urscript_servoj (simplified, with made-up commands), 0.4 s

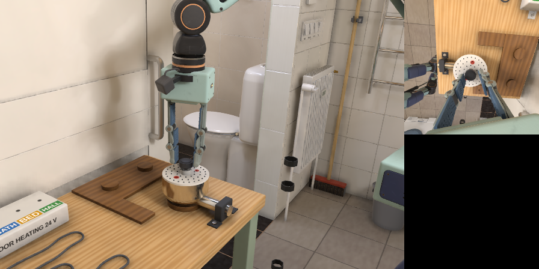R joints -20 36 27 96 -20 52 115, 429 335 114, 1 0 -100, 86 51 1, 37. Torso joints 412. Camera -114 857 454, 64 -67 -36, -71 -70 4
servoj([-0.3531, 0.6293, 0.4752, 1.6747, -0.3511, 0.9155, 2.0033])
rq_move(187)
set_torso([0.412])

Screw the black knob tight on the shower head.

servoj([-0.2127, 0.6907, 0.6872, 1.6731, -0.5208, 0.9649, 1.2309])
